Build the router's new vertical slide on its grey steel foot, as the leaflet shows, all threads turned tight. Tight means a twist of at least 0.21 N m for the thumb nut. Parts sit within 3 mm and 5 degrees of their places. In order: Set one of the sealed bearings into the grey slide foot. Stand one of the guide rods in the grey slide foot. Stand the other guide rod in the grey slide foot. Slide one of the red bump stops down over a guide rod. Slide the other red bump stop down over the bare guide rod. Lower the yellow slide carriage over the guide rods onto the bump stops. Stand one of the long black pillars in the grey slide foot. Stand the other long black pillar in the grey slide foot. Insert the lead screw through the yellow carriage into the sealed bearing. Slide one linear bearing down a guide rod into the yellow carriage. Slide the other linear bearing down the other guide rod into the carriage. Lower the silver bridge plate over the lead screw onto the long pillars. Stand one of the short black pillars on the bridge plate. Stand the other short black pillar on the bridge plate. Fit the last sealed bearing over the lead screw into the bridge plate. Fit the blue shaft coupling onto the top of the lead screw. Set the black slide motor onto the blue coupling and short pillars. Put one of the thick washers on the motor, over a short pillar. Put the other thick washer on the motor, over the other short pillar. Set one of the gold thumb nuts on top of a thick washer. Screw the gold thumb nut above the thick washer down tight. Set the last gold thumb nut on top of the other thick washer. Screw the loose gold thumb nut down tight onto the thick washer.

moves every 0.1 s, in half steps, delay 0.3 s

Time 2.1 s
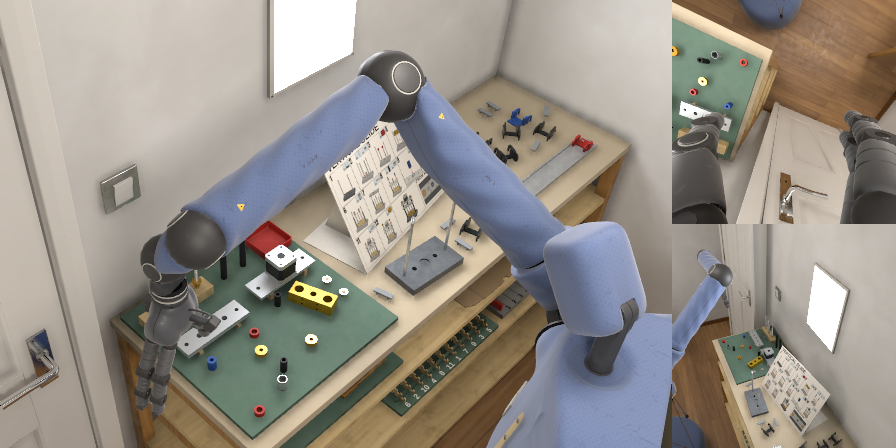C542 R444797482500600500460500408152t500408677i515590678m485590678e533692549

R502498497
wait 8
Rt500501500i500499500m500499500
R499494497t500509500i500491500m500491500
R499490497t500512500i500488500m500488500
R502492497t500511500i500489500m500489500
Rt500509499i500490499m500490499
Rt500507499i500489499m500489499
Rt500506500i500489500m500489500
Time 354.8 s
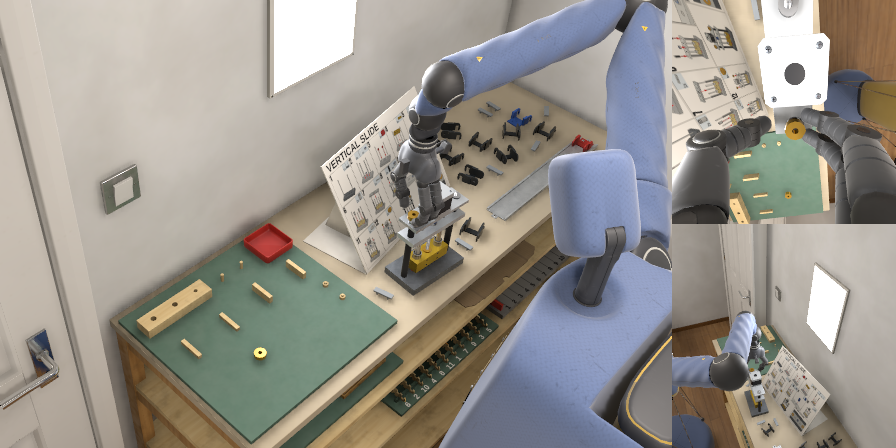C542 R557810606500600500555500416040t500471676i515531678m485535679e658692633

R528496462m500501500
R522496495i500499500m500501500
R517500515
R519500515
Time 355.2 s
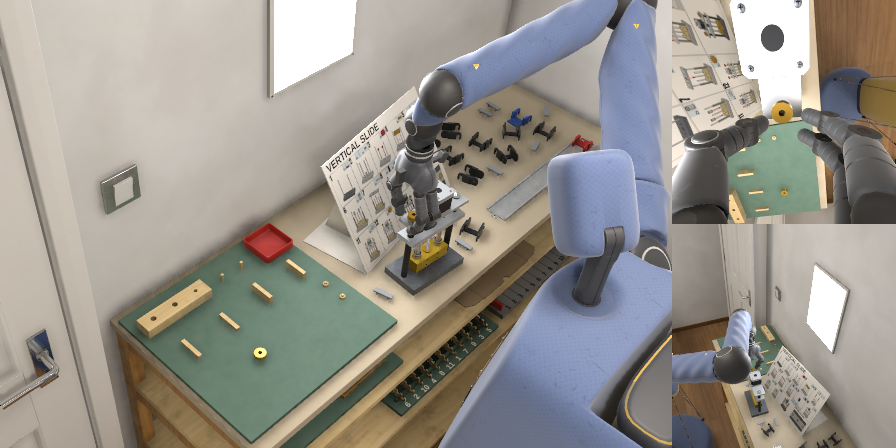C542 R557811598500600501555501416040t500468677i515531678m485530678e654690633

R522500510t500504499i500501500
R524498504t500505499
R527498501t500507499
R522498504
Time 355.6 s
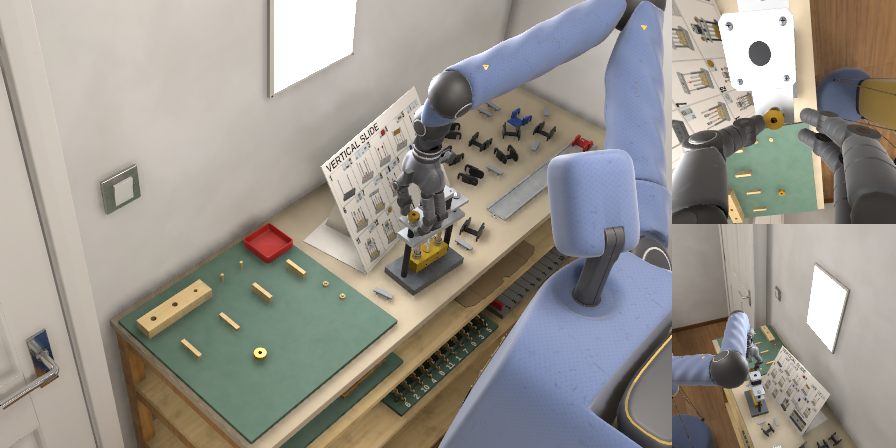C542 R560810599500600501555501417043t500465677i515530678m485531678e659692633

R495496526t500509498e508506502
R464496544t500508498e483500504
R454498527t500502499
R461500498t500497501
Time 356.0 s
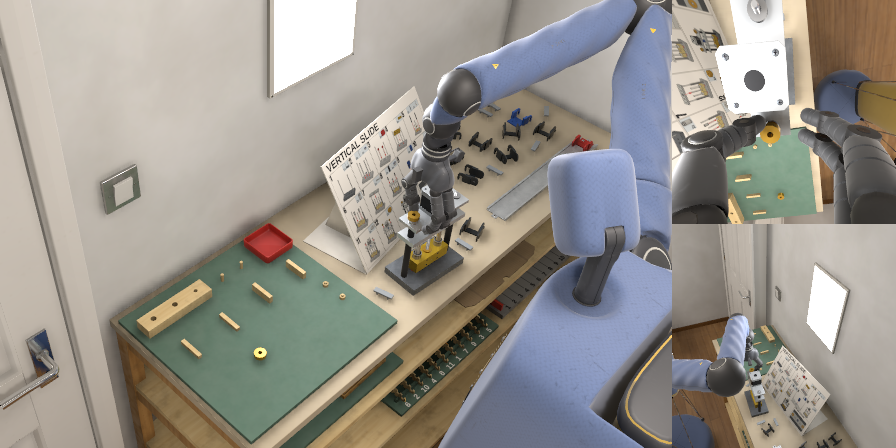C542 R565811601500600501555501416043t500465677i515531678m485531678e664694634

R468498479m500495499
R476496471i500499500m500494499
R500496452e492494498
R524498440t500499500i500494499m500499500e511496497
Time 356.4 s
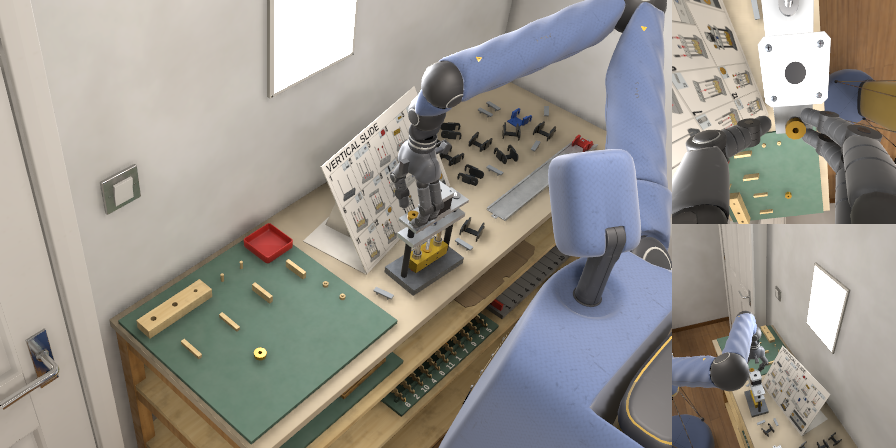C542 R557811606500600500555500416040t500471676i515531678m485535679e657693634

R528498462
R521496497i500499500
R517498515
R519498515t500503499
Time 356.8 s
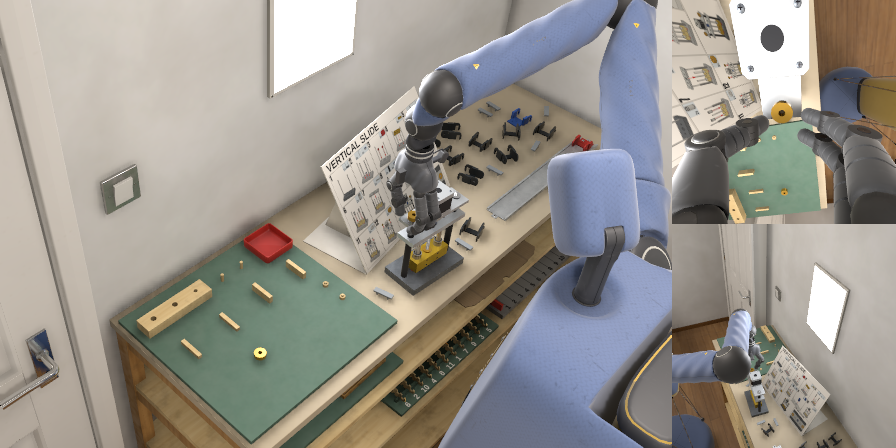C542 R557811597500600501555501416040t500469677i515531678m485530678e654690633

R522498510t500504499
R524498504t500505499
R525498500t500507499
R522498504
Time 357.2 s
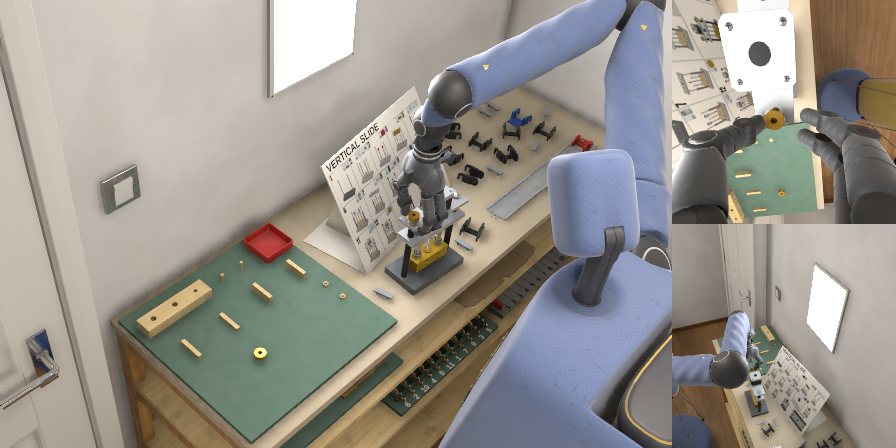C542 R560810599500600501555501417043t500464677i515530678m485530678e659692633

R495498526t500509498e508506502
R466496543t500508498e483502504
R454498527t500502499e468498504
R459498498t500497501
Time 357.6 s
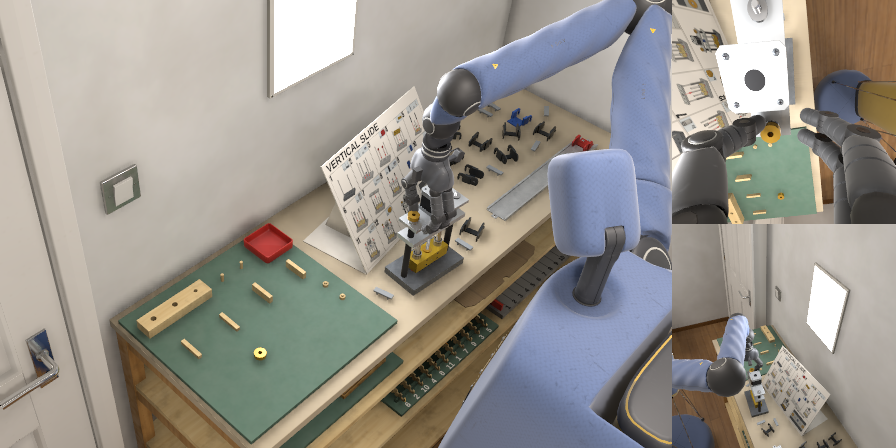C542 R565811601500600501555501416043t500465677i515530678m485530678e664694634

R468498481
R476498471t500497501m500494499
R500498452m500498499
R522498440i500494499e509496496
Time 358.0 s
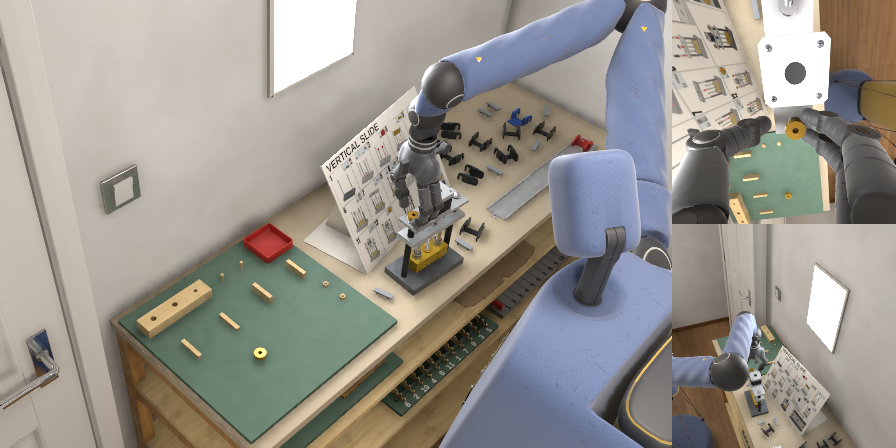C542 R557811606500600500555500416039t500471676i515531678m485535679e657693634

R528498462i500497500m500501500
R521496497i500499500
R517498513i500501500
R519500513i500501500
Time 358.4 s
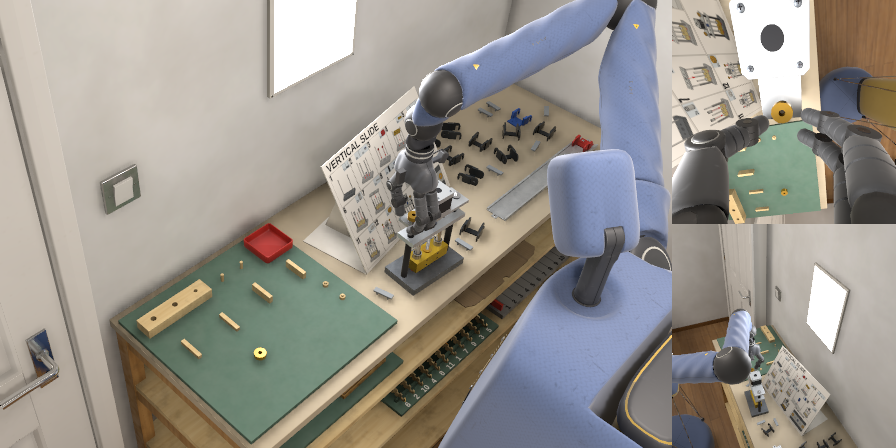C542 R557811597500600501555501416039t500469677i515531678m485530678e654691633

R522498510t500504499
R525498507t500505499
R527498501t500506498
R522498504t500507498
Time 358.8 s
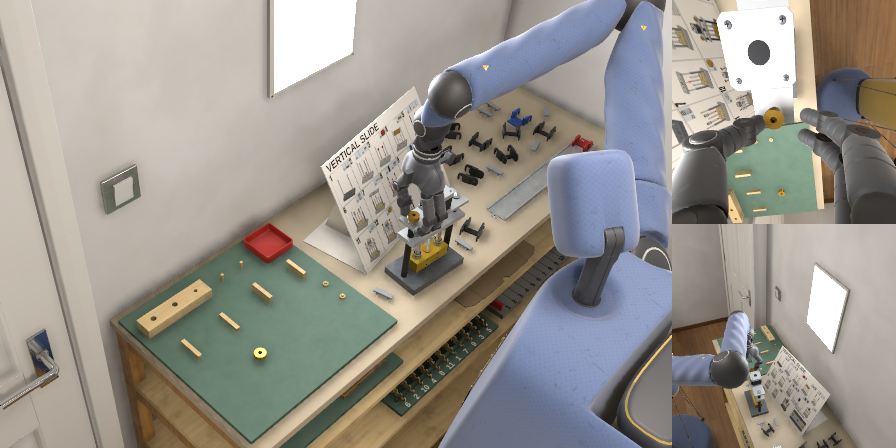C542 R560811599500600501555501417044t500464677i515530678m485530678e658692633

R493496525t500508498e505506503
R464496542t500508499e481500503
R456498528t500501500
R466500497t500498501
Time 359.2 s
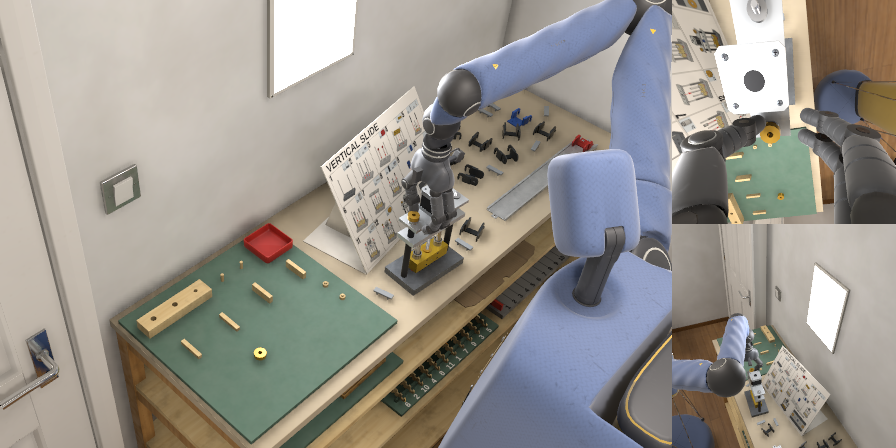C542 R565811601500600501555501416043t500465677i515530678m485530678e664695634

R488498476t500496501m500495499
R510498470m500494499
R514496479
R506496491m500499500
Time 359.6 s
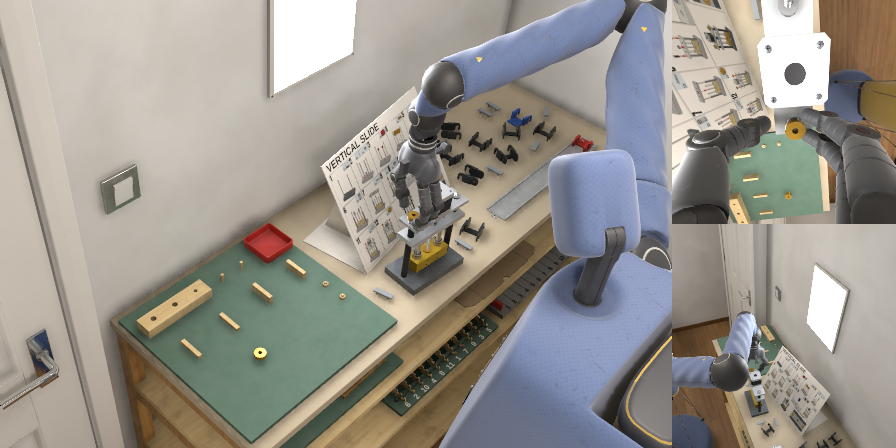C542 R558811606500600500555500416040t500471676i515531678m485535679e658693634

hold
Rm500501500
R498498491
R496498468
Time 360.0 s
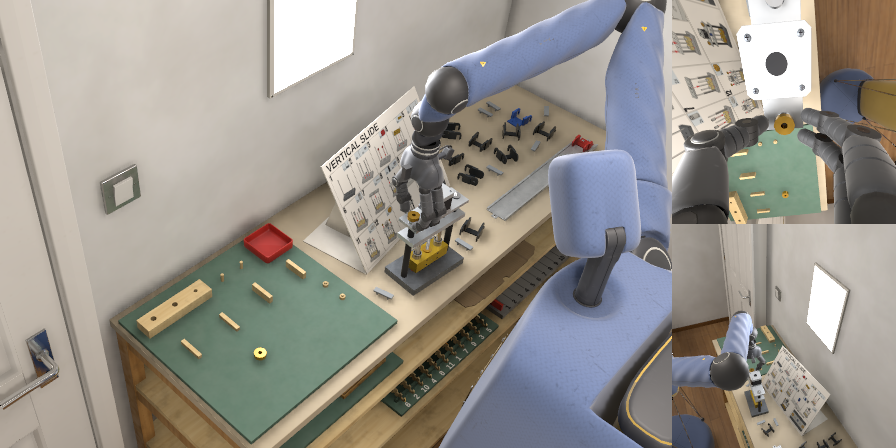C542 R559811602500600501555501416040t500468677i515531678m485530678e658693634

R495498449e480490497
R500496469
R509496498498500499500
R517498515t500503499
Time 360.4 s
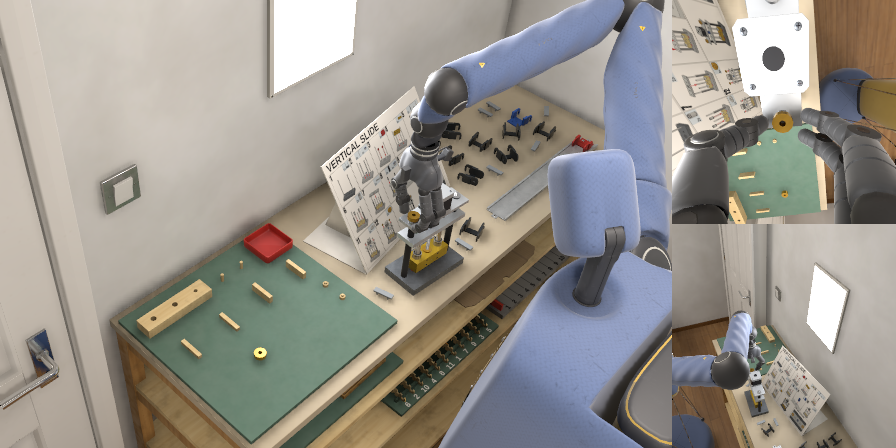C542 R558811600500600501555501416040t500468677i515531678m485531678e657693634

R521498516t500504499
R522498510t500505499
R521498506t500506499
R524498502t500508499
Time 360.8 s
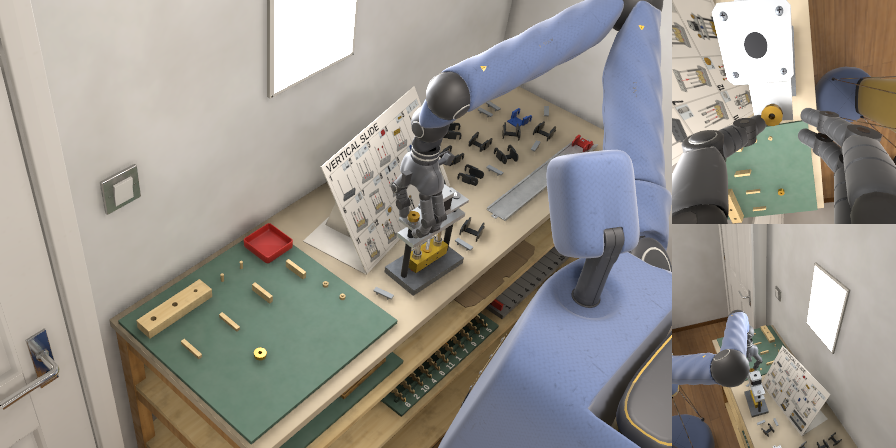C542 R559811598500600500555500416044t500465677i515531678m485531678e657692633

R522498504t500509498
R496498524e508506502
R466498543t500508498e481500503
R456498528t500502500
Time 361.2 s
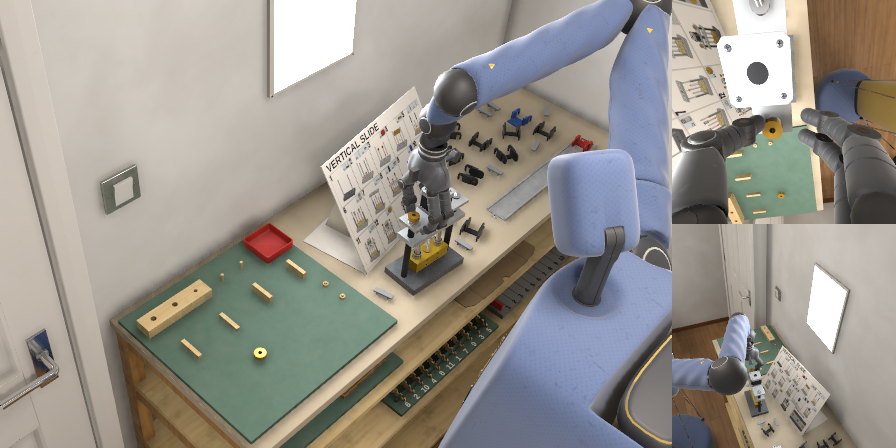C542 R563811600500600500555500416045t500464677i515531678m485531678e663694634

R461498500t500497501
R468498481t500496501m500495500
R476496471
R498496452i500495499
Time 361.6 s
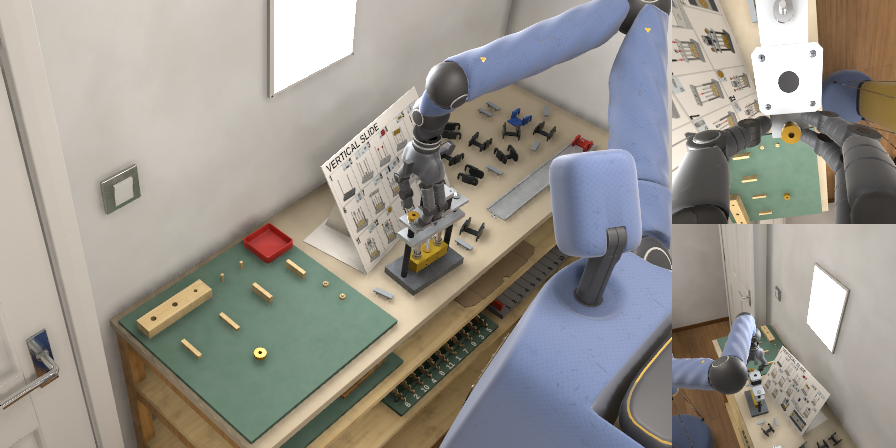C542 R559811607500600499555499416038t500472676i515531678m485535678e660694634

R522498440t500499500i500494499e509496496
R528498462i500497499m500500499
R521496497i500499500m500501500
R517498515i500501500
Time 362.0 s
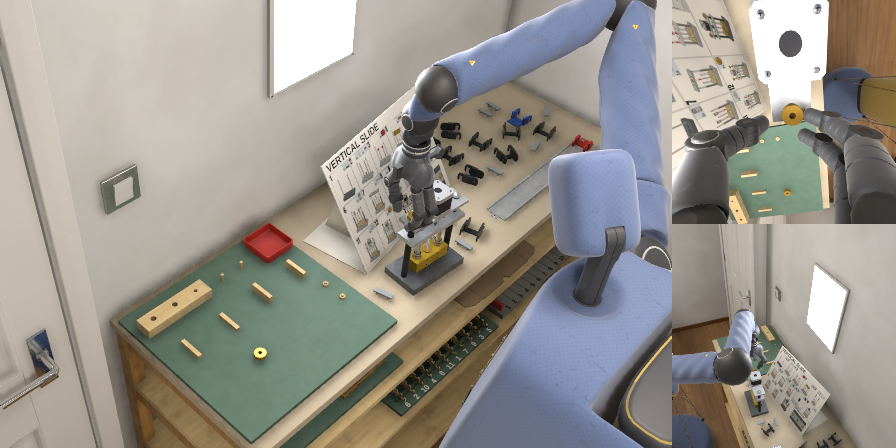C542 R555811601500600500555500416040t500469676i515532678m485530678e653692634

R519498515i500501500
R522498510t500504499
R524498504t500505499
R527498501t500506499
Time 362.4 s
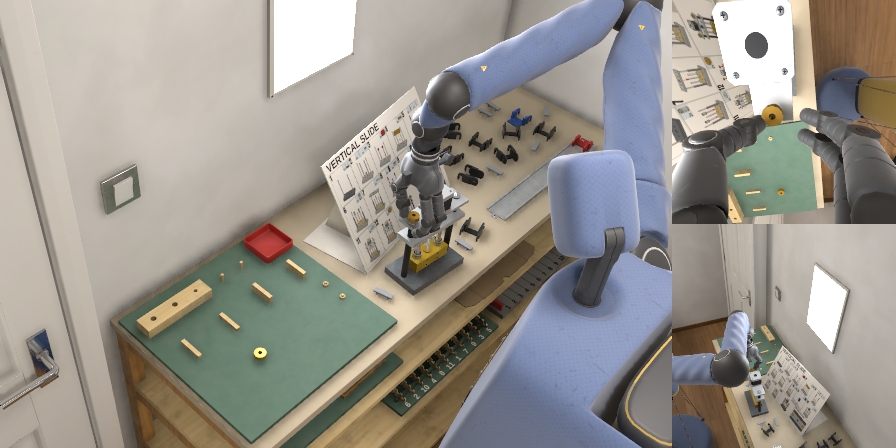C542 R559811598500600500555500416043t500465677i515530678m485530678e657692634

R522498504t500508499
R495498526t500509499e506506502
R464496542
R454498527t500502499
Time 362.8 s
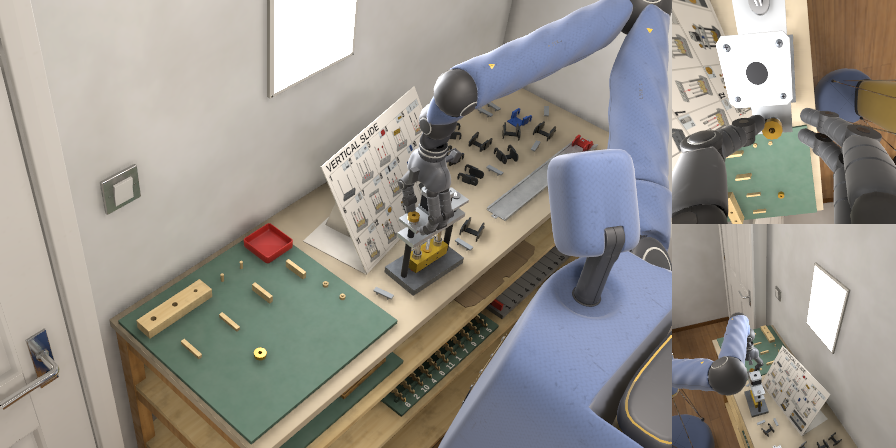C542 R564811600500600500555500416045t500463677i515531678m485531678e663694634

R461500498t500498500
R468498481t500497500m500495499
R476496471m500495498
R500496451t500498500m500498499e491492496
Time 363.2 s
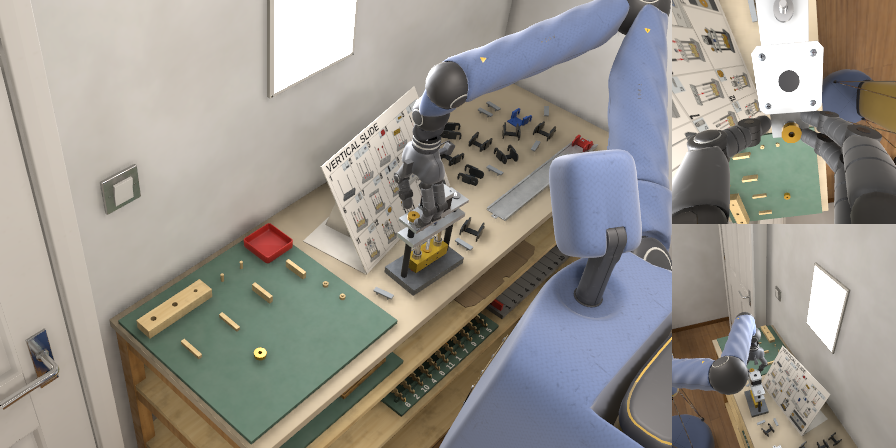C542 R559811607500600499555499416039t500472676i515531678m485535679e659694634

R524498438i500494499e509494496
R528496464i500497500
R521496499i500499500
R517498515t500501500
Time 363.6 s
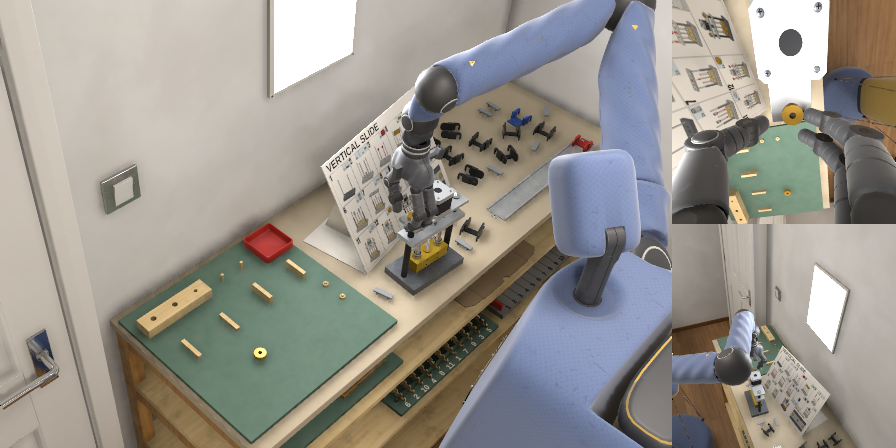C542 R555811601501600500555500416040t500469676i515533678m485530678e653692634

R519498515t500503500
R522498510t500504500
R524498504t500505499
R525498500t500507499
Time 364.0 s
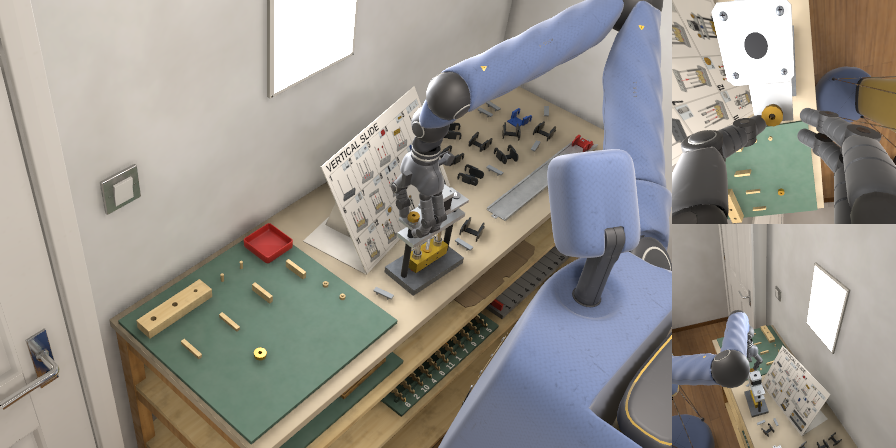C542 R559811598500600500555500416043t500465677i515530678m485530678e657692634

R522498504
R495498526t500509498e508506502
R466498543t500508498e483502504
R456498528t500502499e466498504
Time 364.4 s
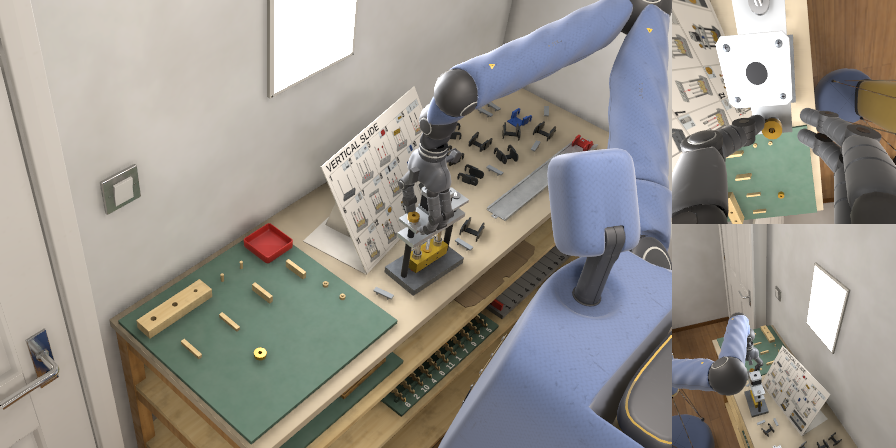C542 R564811600500600500555500416045t500463678i515530678m485530678e663694634

R461498500t500498500
R466498481t500496501
R475498471m500494500
R498498452m500498500
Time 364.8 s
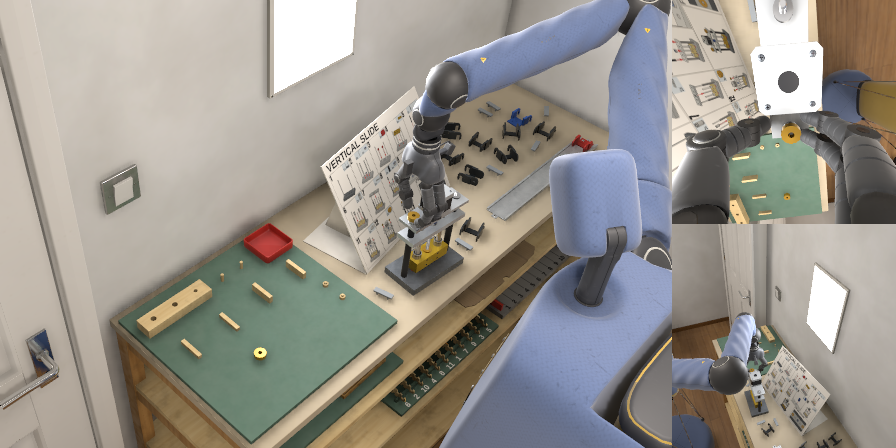C542 R559811607500600499555499416038t500472676i515530678m485535678e660694634

R524498440i500494499e511498497
R530496462i500497500
R522496495i500499500
R517498513
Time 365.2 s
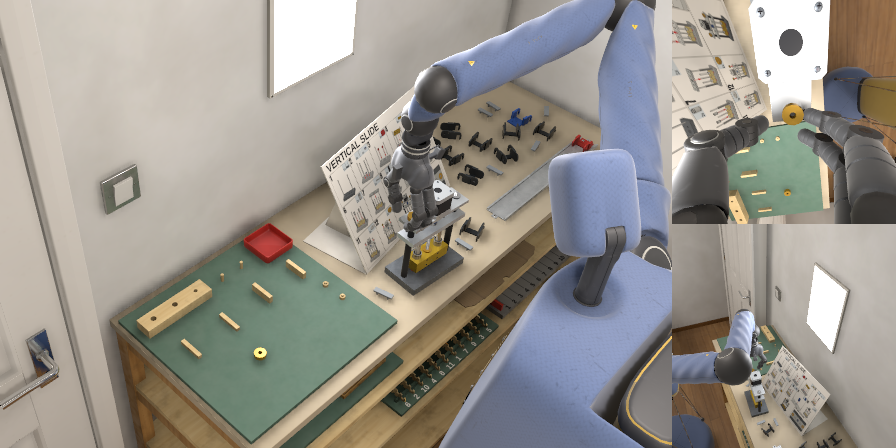C542 R555811601501600500555500416041t500468677i515533678m485530678e653692634

R519498515t500504499
R522498510
R523498506t500506499
R526498503
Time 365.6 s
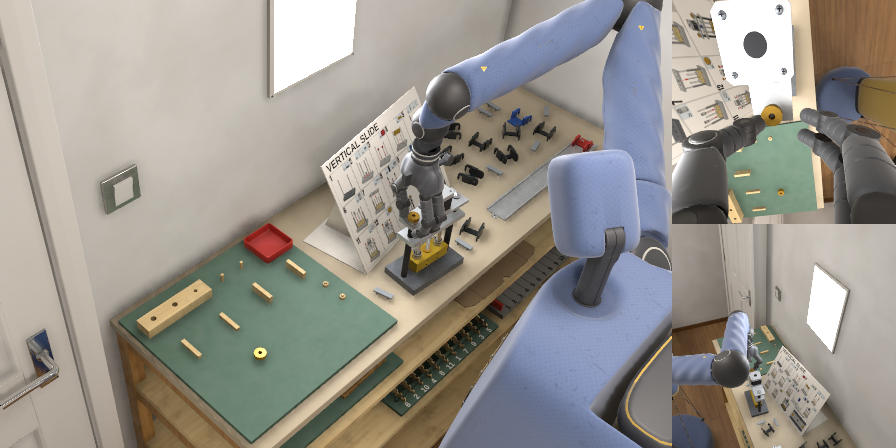C542 R559811598500600500555500416043t500464677i515530678m485530678e657693634

R522498504t500508498
R494498523t500509498e506506502
R464496542e481500503
R456496528t500501500
